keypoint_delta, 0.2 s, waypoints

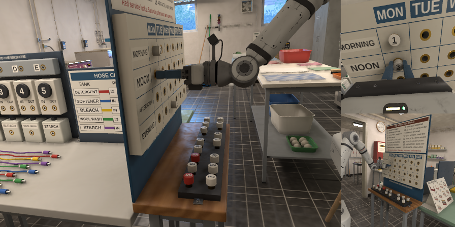R -30 90 702, -97 -1 25, 25 5 97, 25. Camera 1249, -2 28 96, 100 7 0

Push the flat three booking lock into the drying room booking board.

R492499503507502525494499476
